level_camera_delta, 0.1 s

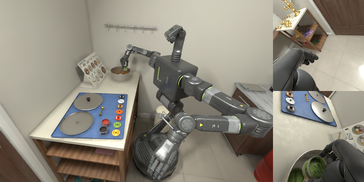R -107 589 1390, 0 100 -1, -60 -1 -80, 31, tips 15 15 124, 14 78 125, 6 44 63, -10 42 56, -22 41 51. L 127 579 310, 0 100 0, 72 0 70, 96, tips 15 12 123, 21 -106 124, 4 -106 125, -13 -107 122, -28 -104 102. Base. Camera 747, 3 55 84, 100 -5 0

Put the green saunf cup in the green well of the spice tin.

R501512508501500500485t501521496i502479496m500500500r500500500l500500500 L500500500500500500500 B500500500
